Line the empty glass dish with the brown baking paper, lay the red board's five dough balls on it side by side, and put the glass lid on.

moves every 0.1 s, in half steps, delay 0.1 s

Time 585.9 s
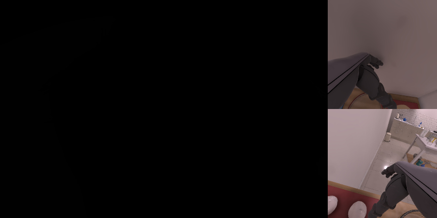C562 R472813400478595523591511540096t515488623i526605624m505606625r484606622l460602603e518747322 L371740318460583540555487582096t515512623i526395624m505394625r484394622l460398603e451748277

hold
B500498500
B501491501
B502482502
B503473503
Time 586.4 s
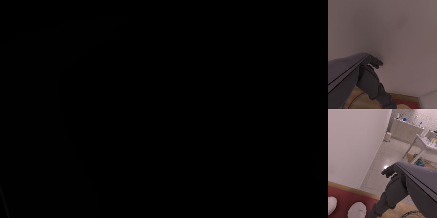C562 R473813401478595523591511541096t515488623i526605624m505606625r484606622l460602603e519747323 L373740319460583540555487582096t515512623i526395624m505394625r484394622l460398603e452748278

B504464504
B505456505
B506450506
B506444506
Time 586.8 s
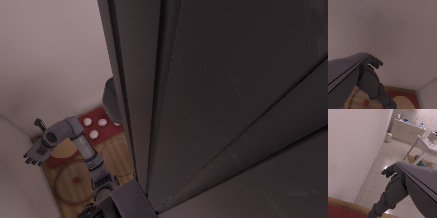C562 R485813411478595523590511542096t515488623i526605624m505606625r484606622l460602603e529747332 L385740328460583540554486583096t515512623i526395624m505394625r484394622l460398603e463748286

B507438507
B507435507
B508431508
B508429508
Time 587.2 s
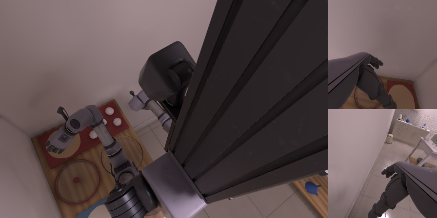C562 R502813427477595522589511544096t515488623i526605624m505606625r484606622l460602603e548747348 L404740342459583539552487584096t515512623i526395624m505394625r484394622l460398603e482748301

B508428508
B508430508
B507433508
B507435508
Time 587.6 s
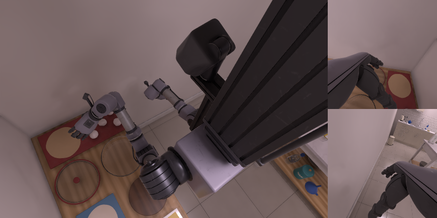C562 R524813448477595522588511546096t515488623i526605624m505606625r484606622l460602603e574747373 L429740360458583537550487586096t515512623i526395624m505394625r484394622l460398603e510748324

B507438507
B507443506
B505451505
B505457505
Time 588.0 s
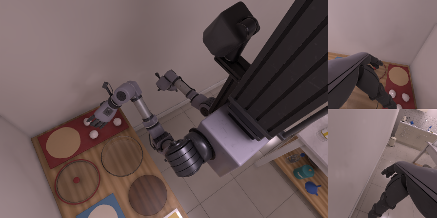C562 R540813464476595521587511548096t515488623i526605624m505606625r484606622l460602603e592747390 L446740374457583537548487587096t515512623i526395624m505394625r484394622l460398603e529748340

B504465504
B503472503
B502481502
B501490501
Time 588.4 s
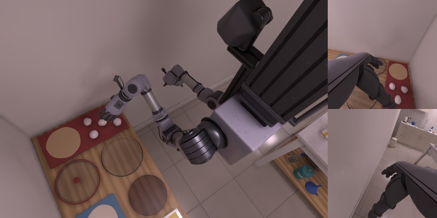C562 R547813472476595521587511548096t515488623i526605624m505606625r484606622l460602603e599747397 L454740381457583536547487587096t515512623i526395624m505394625r484394622l460398603e536748346

hold
hold
hold
hold
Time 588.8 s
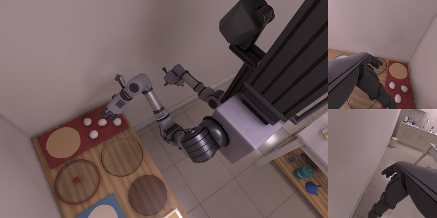C562 R548813473476595521587511549096t515488623i526605624m505606625r484606622l460602603e601747399 L455740382457583536547487587096t515512623i526395624m505394625r484394622l460398603e538748348

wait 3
Lr501511501l501502501
Lr504542494l505524507
Lr505563467l511553495
Lr504552447l512561467
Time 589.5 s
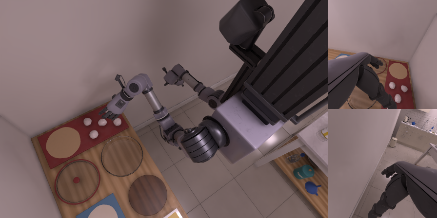C562 R548813473476595521587511549096t515488623i526605624m505606625r484606622l460602603e601747399 L455740382457583536547487587096t515512623i526395624m505394625r486421621l463411608e538748348

Lr501525456l508540453
Lr500505478l502512464
Lr500501493l499499484
Lr500500495l500499494
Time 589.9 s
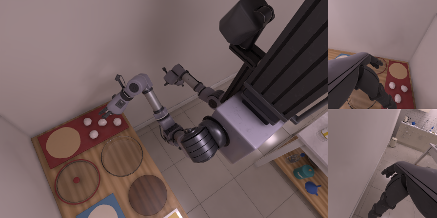C562 R548813473476595521587511549096t515488623i526605624m505606625r484606622l460602603e601747399 L455740382457583536547487587096t515512623i526395624m505394625r489461571l473463564e538748348

L492506496498506500500t500497501i500503501m500504500r500499496
L478516492494514498500t500493501i499507501m500507500
L466524486490522498500t500490501i499510501m500510500l500500499
L460528484488528498500t500489501i499511500m500511500
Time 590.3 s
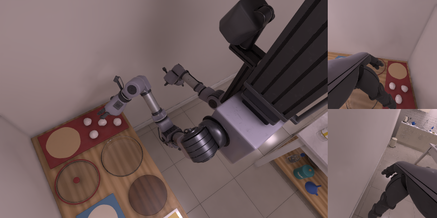C562 R548813473476595521587511549096t515488623i526605624m505606625r484606622l460602603e601747399 L452743381460584537553489584093t515508624i525400626m505399625r489460566l473462560e536749346

L456530482488530496500t500489500i499510500m500511500
L450532480488532496500t500489500i499510500m500511500
L448534480486532498500t500489500i499510500m500511500
L450536480486534498500t500489500i499510500m500511500
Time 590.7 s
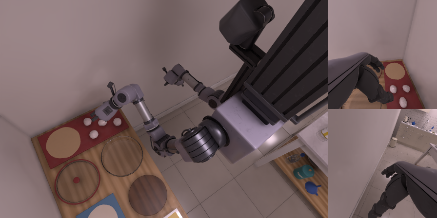C562 R548813473476595521587511549096t515488623i526605624m505606625r484606622l460602603e601747399 L443749377470588537570494571066t515494624i524413626m505412625r489460566l473462560e527752334

L450536480486534496500t500489500i499510500m500511500
L450534480486532496500t500490500i499511500m500511500
L450534482486534498500t500491500i500505500m500505500
L452534482486534498500t500498500i499506500m500505500
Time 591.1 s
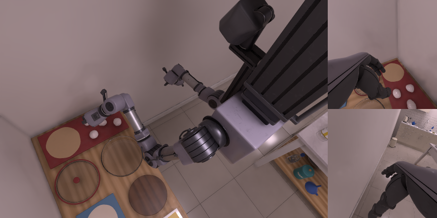C562 R548813473476595521587511549096t515488623i526605624m505606625r484606622l460602603e601747399 L432757373481593533586499552041t515482625i523426626m505426625r489460566l473462560e516751321

L450536480486534496500t500497500m500504500
L448534482486532496500t500500499i500502500m500501500
L450534482486532498500t500493499i500504499m500503499r500500499l500500499
L450536482488534498500t500499500i500501500m500501500l500501500
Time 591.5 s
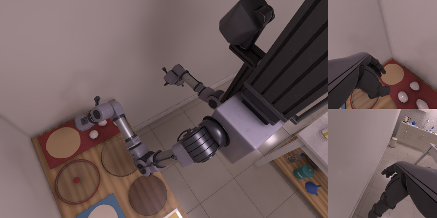C562 R548813473476595521587511549096t515488623i526605624m505606625r484606622l460602603e601747399 L422765369491596526596501529034t515478624i523430626m505429625r489460566l473462560e508748311

L450536482488534498500t500499500i500502500m500501500l500500501
L450534482486532498500t500494499i500503499m500504499r500500499l500500499
L452532484486532498500t500499500i500499500m500500501r500500501l500499500
L452534484486532498500m500499500r500500501
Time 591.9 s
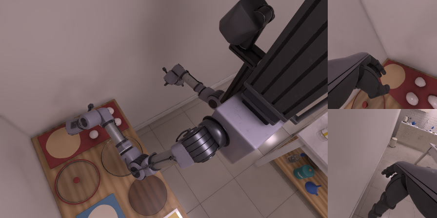C562 R548813473476595521587511549096t515488623i526605624m505606625r484606622l460602603e601747399 L411774364500599516600500501025t515473624i522433625m505433625r489460565l473462559e499742306

L450536482486532498500t500503501m500498501l500500501
L450536482486534496500
L454532484488532496500
L458530486488528498500
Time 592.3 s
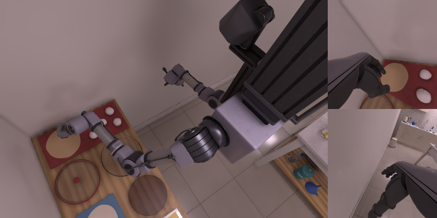C562 R548813473476595521587511549096t515488623i526605624m505606625r484606622l460602603e601747399 L401780361505600507598496480030t515476624i523430626m505431626r489460566l473462560e493738308

L464528486488524500500
L468524490490522500500
L478516492494516500500
hold
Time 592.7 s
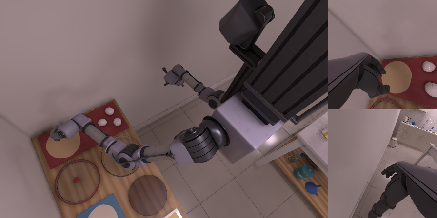C562 R548813473476595521587511549096t515488623i526605624m505606625r484606622l460602603e601747399 L394786358507600498593493463030t515476625i523430626m505431626r489460566l473462560e488733315

hold
hold
L500500500500500500500
R500504500 L500504500
R500512500e500512500 L500514500e500512502
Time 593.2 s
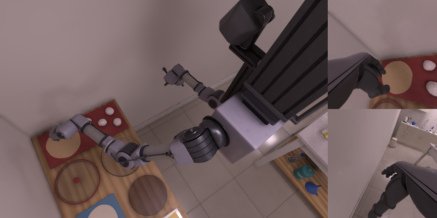C562 R548813473476595521587511549096t515488623i526605624m505606625r484606622l460602603e601747399 L393787357506600498592493462030t515476625i523430626m505431626r489460566l473462560e487732315

R500526500e500528500 L500526502e500528502
R502538500e500540500 L500538500e500540500
R500548500e500542502 L500546500e500542502
R500552500e498540504 L500552500e500542504
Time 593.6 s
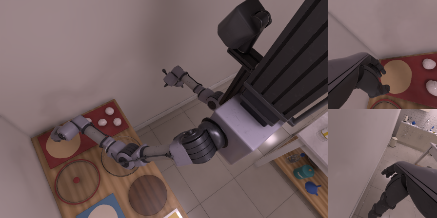C562 R548819473476595521587511549096t515488623i526605624m505606625r484606622l460602603e601752399 L393792357507600498592493462030t515476625i523430626m505431626r489460566l473462560e487737316

R500550500e500542502 L500550500e500542504
R500544500e500542500 L500542500e500542500
R500540500e500542500 L500540500e500542500
R500540500e500542500 L500542500e500542500
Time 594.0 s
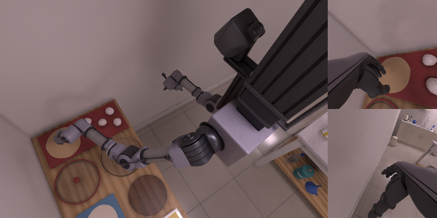C562 R548830473476595521587511549096t515488623i526605624m505606625r484606622l460602603e600763400 L393803357506600498592493462030t515476625i523430626m505431626r489460566l473462560e487748316

R500542498e500542500 L500544500e500542500
R500540498e500542498 L500538500e500542500
R500538500e500542498 L500536500e500540498
R500542500e500542500 L500542500e500542500
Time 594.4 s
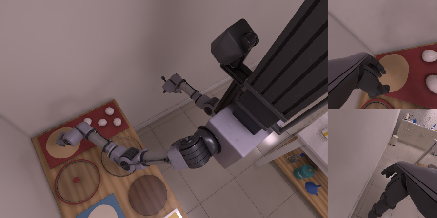C562 R548839473476595521587511549096t515488623i526605624m505606625r484606622l460602603e600772399 L393812357506600498592493462030t515476625i523430626m505431626r489460566l473462560e487757316

R500544500e500542500 L500544500e500542502
R500540500e500542500 L500540500e500542500
R500540500e500544500 L500540500e500542500
R500538500e500542498 L500536500e500540498
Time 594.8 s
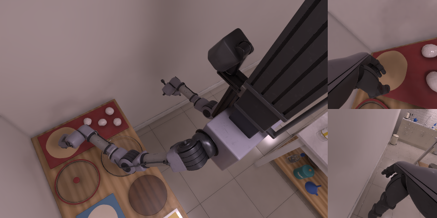C562 R548847473476595521587511549096t515488623i526605624m505606625r484606622l460602603e600778399 L393820357507600498592493462030t515476625i523430626m505431626r489460566l473462560e487764316

R500530500e502544496 L500530500e498542496
R500518500e502532496 L500520500e498530496
Re500514498
hold
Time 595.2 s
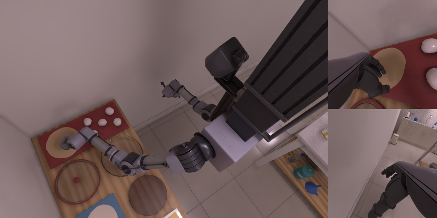C562 R548853472476595521587511548096t515488623i526605624m505606625r484606622l460602603e601787399 L394827357507600497592493462030t515476625i523430626m505431626r489460566l473462560e487772316

hold
hold
hold
L500516500
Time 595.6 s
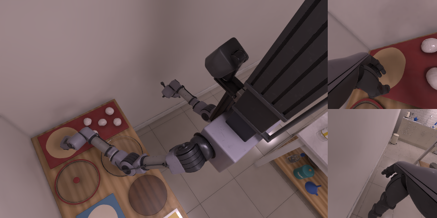C562 R548853472476595521587511549096t515488623i526605624m505606625r484606622l460602603e601787399 L394827357506600498592493462030t515476625i523430626m505431626r489460566l473462560e487772316

L500532500
L500544498
L500544500
L500538500
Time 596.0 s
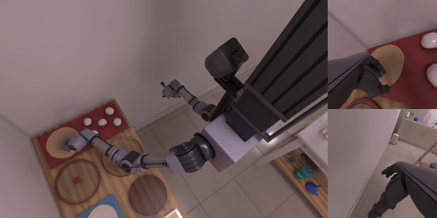C562 R548853473476595521587511549096t515488623i526605624m505606625r484606622l460602603e601787399 L393833357507600498592493462030t515476625i523430626m505431626r489460566l473462560e487772318

L502526500
L500514500
L502506498
L510506494i500499500m500499500
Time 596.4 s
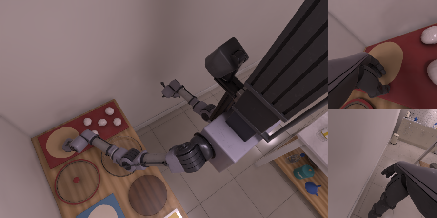C562 R548853472476595521587511549096t515488623i526605624m505606625r484606622l460602603e601787399 L393837357506600498592494462029t515476625i522432625m505431625r489460566l473462560e487771321

L520506490
L528506486
L532506484
L534506484
